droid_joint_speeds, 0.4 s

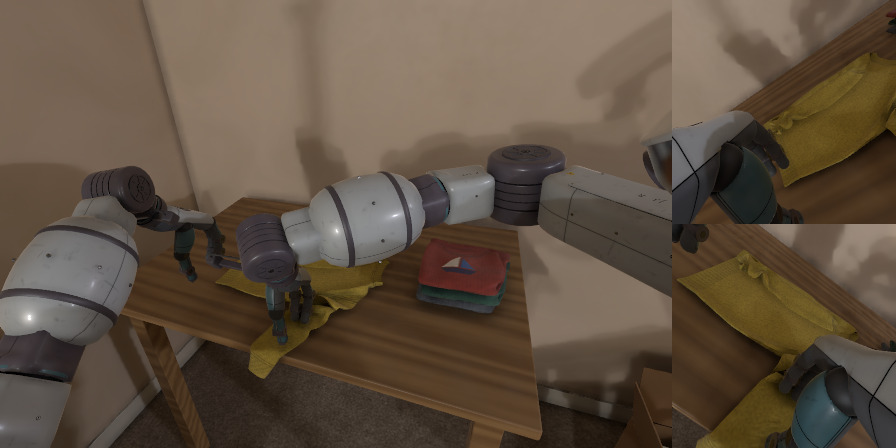R joints 125 4 -96 94 66 -100 124, 690 202 27, -14 10 -98, 81 -56 -17, 55, tips 21 21 153, 30 96 154, 6 96 154. L joints 90 48 -30 87 72 -82 -16, 855 363 112, -1 1 -100, -80 60 1, 56, tips 22 -20 153, 30 -96 154, 6 -97 154. Torso joints 262. Base. Camera 139 238 551, 85 -23 -48, -29 -96 -5

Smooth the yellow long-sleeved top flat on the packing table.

[0.00, 0.00, 0.00, 0.00, 0.00, 0.00, 0.00, 0.52, 0.000, 0.000, 0.000, 0.000, -0.002, 0.000, 0.000, 0.000, 0.000, 0.00, 0.00, 0.00, 0.00, 0.00, 0.00, 0.00, 0.52, 0.000, 0.000, 0.000, 0.000, 0.000, 0.000, 0.000, 0.000, 0.000, 0.000, 0.000, 0.000, 0.000]
